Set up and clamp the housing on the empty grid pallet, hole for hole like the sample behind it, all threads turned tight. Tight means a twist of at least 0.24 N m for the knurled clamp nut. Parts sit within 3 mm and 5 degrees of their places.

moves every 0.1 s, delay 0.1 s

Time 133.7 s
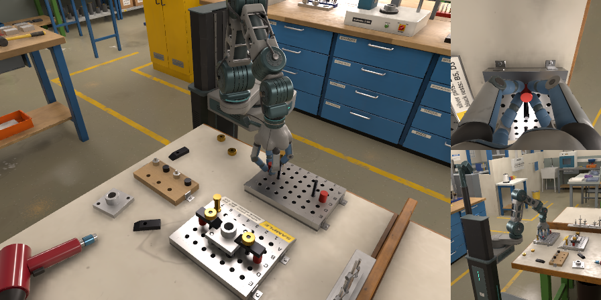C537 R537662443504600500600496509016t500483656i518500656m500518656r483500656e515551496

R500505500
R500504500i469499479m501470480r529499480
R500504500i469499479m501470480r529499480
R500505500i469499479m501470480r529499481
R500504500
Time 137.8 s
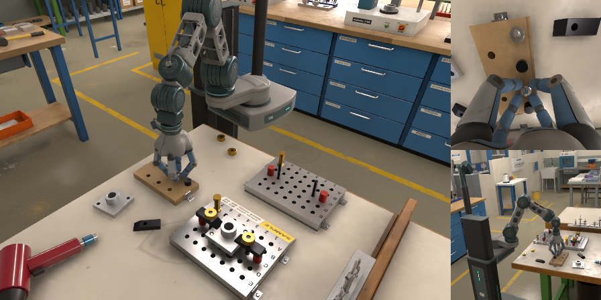C537 R463666441500600500600500496021t500479658i521500658m500519657r478500658e484557494

Rt500505500i494500500m500497500r505500500
Rt500503498i495500497m500495498r504500498
Rt500509495i485500492m500484492r514500493
Rt500513492i481500488m500479488r518500489
R500499500t500512494i482500490m500481490r517500491
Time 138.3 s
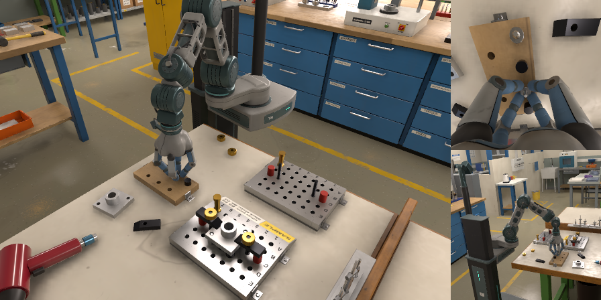C537 R463666441500600500600500496016t500482657i518500657m500517657r482500657e484557495

R500492500i481500489m500480488r518500490
R501484500t500513493i479500488m500478487r519500489
R504475500500501500500r520500489
R509469499500503500500t500515492i477500486m500476485r522500487e507493515
R525467496500505500500t500517491i474500484m500473483r525500485
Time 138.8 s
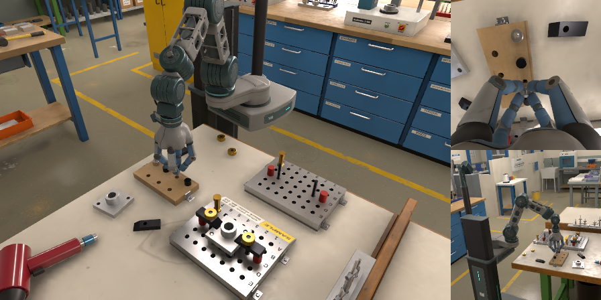C537 R465656441500600500600500494016t500482656i518500657m500517657r483500656e487555500

R542470495500506500500t500519489i471500481m500470480r528500482
R555479494501507500500t500520488i469500479m500468478r529500480
R559488493501508500500r529500481
R561495493500508500500i470500480
R562498493500508499500
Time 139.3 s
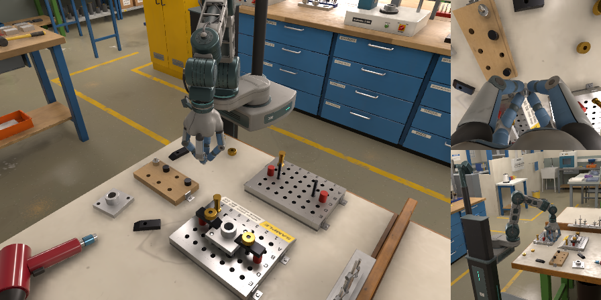C537 R492647438499600500598501481015t500482656i517500657m500516657r483500656e499551503

R562500493500508499500
R560500493501508499500
R561500493500508500500
R561500493500508500500
R561500493500508500500
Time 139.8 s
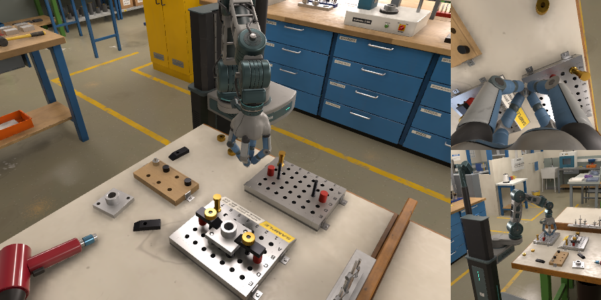C537 R525647435499600500594501466015t500482656i517500657m500516657r483500656e512551499

R561500493500509499500
R561502493500509499500
R560505494500508499500e528505481
R556512494500507500500e529507479
R549518494500507500500
